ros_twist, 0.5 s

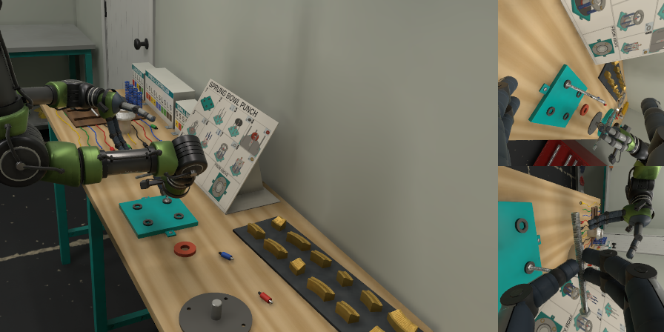R 470 -41 155, -4 95 -30, -8 30 95, 2, tips 0 -10 145, 12 9 146, -12 9 146. L 493 195 166, 50 -62 -61, 43 -43 79, 126, tips 0 75 145, 12 -74 147, -12 -74 147. Base. Camera 57 -1177 783, 47 77 -44, 87 -48 9

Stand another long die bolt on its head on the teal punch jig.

right_twist: {linear: {x: 0.007, y: -0.009, z: 0.001}, angular: {x: 0.25, y: 0.33, z: -0.33}}
right_gripper: {position: 0.000}
right_thumb: {thumb_x: 0.000, thumb_y: 0.000, thumb_z: 0.000}
right_index: {index_x: 0.000, index_y: 0.000, index_z: 0.000}
right_middle: {middle_x: 0.000, middle_y: 0.000, middle_z: 0.000}
left_twist: {linear: {x: 0.000, y: 0.000, z: 0.000}, angular: {x: 0.00, y: 0.00, z: 0.00}}
left_gripper: {position: 0.126}
left_thumb: {thumb_x: 0.000, thumb_y: 0.000, thumb_z: 0.000}
left_index: {index_x: 0.000, index_y: 0.000, index_z: 0.000}
left_middle: {middle_x: 0.000, middle_y: 0.000, middle_z: 0.000}
cmd_vel: {linear: {x: 0.000, y: 0.000}, angular: {z: 0.000}}
